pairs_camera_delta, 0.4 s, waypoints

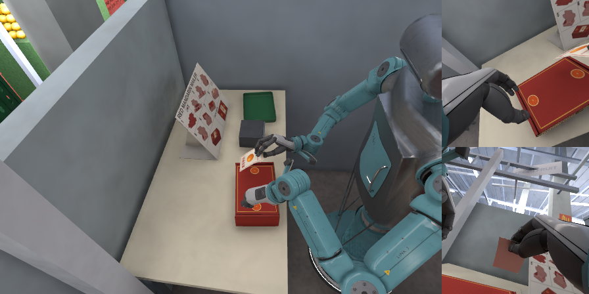R 148 30 985, -83 56 7, -52 -72 -46, 0, tips 15 46 123, 21 55 125, 4 58 124. L 134 184 880, 24 44 86, 97 -13 -21, 50, tips 15 -14 124, 21 -79 125, 4 -79 126. Base. Camera 952, -10 -67 -74

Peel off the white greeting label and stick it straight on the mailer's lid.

R: position x=-8 y=+62 z=-28 rotation rx=-1.1 ry=+0.2 rz=-0.2 thumb thumb_x=+2 thumb_y=+12 thumb_z=-5 index index_x=-1 index_y=-10 index_z=-4 middle middle_x=+0 middle_y=-3 middle_z=-1 | L: position x=+0 y=+0 z=+1 rotation rx=+0.1 ry=+0.0 rz=+0.0 grip=-1 thumb thumb_x=-1 thumb_y=-1 thumb_z=+0 middle middle_x=+0 middle_y=+0 middle_z=+0 | base forward=+0 left=+0 turn_left=+0.0
